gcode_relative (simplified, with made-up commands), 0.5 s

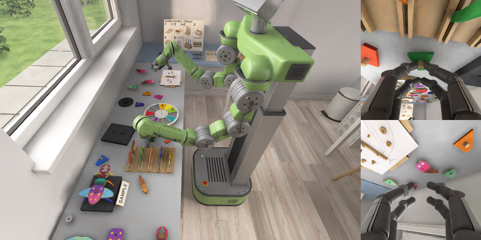R 530 -460 158, 50 -40 -77, 61 79 0, 24, tips 18 -20 146, 18 20 147, -18 20 147, -18 -20 147. L 525 100 33, 5 -52 -85, 100 9 0, 7, tips 18 11 146, 18 -12 146, -18 -6 145, -18 7 144. Base. Camera 355 803 840, -1 -72 -70, -100 0 2

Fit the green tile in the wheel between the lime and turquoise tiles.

T2 G91 G1 X-5.7 Y-9.3 Z53.1 A0.1 B0.0 C3.9 S0.0
T2 M100 (thumb) -0.3 1.0 0.8
T2 M100 (index) 0.0 0.0 0.4
